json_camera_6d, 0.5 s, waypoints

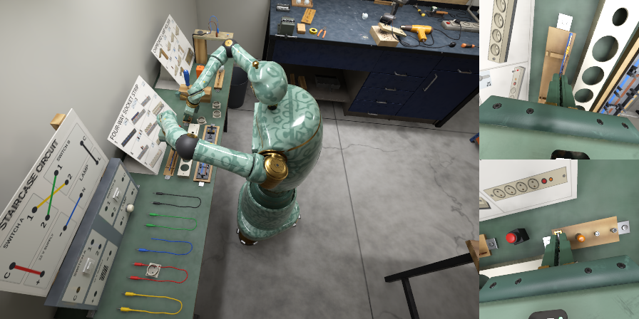R -307 -243 1406, -42 48 77, 8 -83 55, 5. L -334 -59 1255, -6 56 83, 99 11 0, 2. Base. Camera 1085, 6 -56 -83
{"right": {"position": [-0.307, -0.243, 1.406], "rotation": [-0.905, -0.291, -0.310, 0.076, -0.829, 0.555], "gripper": 0.005}, "left": {"position": [-0.334, -0.059, 1.255], "rotation": [0.086, -0.824, 0.559, 0.994, 0.107, 0.004], "gripper": 0.002}, "base": [0.000, 0.000, 0.000]}

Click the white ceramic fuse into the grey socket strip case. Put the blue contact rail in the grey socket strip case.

{"right": {"position": [-0.307, -0.241, 1.407], "rotation": [-0.909, -0.290, -0.299, 0.084, -0.830, 0.551], "gripper": 0.000}, "left": {"position": [-0.211, -0.065, 1.249], "rotation": [0.086, -0.823, 0.562, 0.995, 0.103, -0.002], "gripper": 0.000}, "base": [0.000, 0.000, 0.000]}
